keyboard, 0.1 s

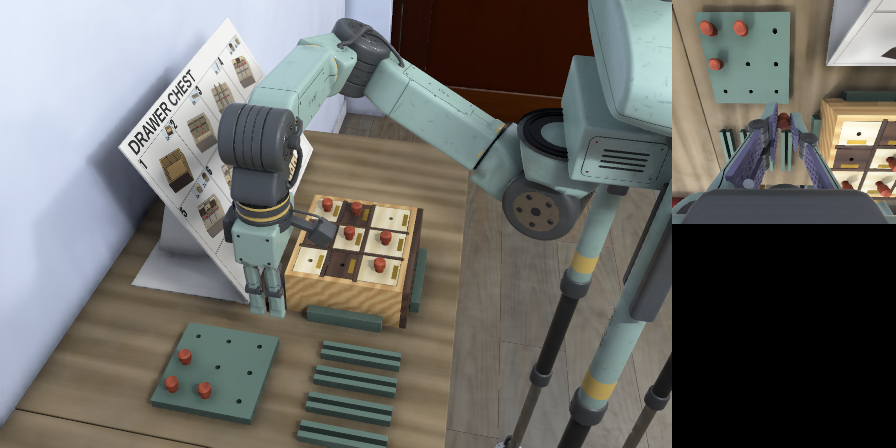R -85 617 571, -1 100 -1, 21 1 98, 14. Base. Camera 720, 0 65 76, 100 0 0

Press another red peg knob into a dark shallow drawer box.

> d9 r5 w23 x7
